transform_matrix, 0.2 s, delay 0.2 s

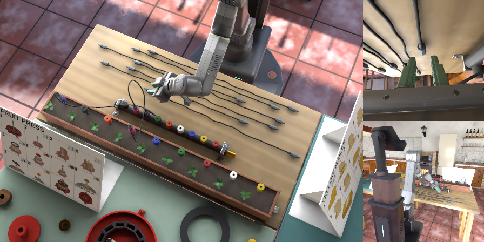R 469 -230 43, -7 -70 -71, 100 -10 0, 24. Base. Camera 1107 189 1519, -34 -16 -92, -36 93 -3
matrix: 0.067 0.995 -0.071 0.469 0.705 -0.097 -0.703 -0.230 -0.706 -0.003 -0.708 0.043; gripper: 0.024
base: 0.000 0.000 0.000

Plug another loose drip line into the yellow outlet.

matrix: 0.069 0.995 -0.070 0.467 0.705 -0.098 -0.702 -0.234 -0.706 -0.001 -0.709 0.036
